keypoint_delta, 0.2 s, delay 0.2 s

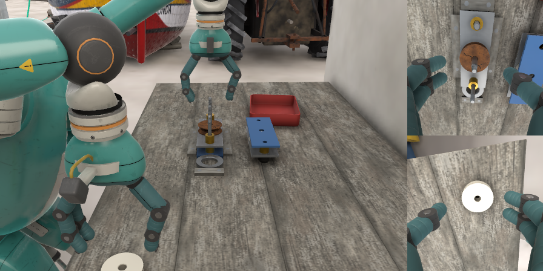R -114 308 367, 0 100 0, -99 0 12, 70, tips 0 -44 145, 12 43 147, -12 43 146. L 11 266 806, -1 100 -1, 100 1 -2, 70, tips 0 44 145, 12 -43 147, -12 -43 147. Base. Camera 385, -1 42 91, 100 2 0

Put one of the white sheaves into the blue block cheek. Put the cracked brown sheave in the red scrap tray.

R501504502504500499495500501t500500500m500500500 L500504496505500501496500501t500500500
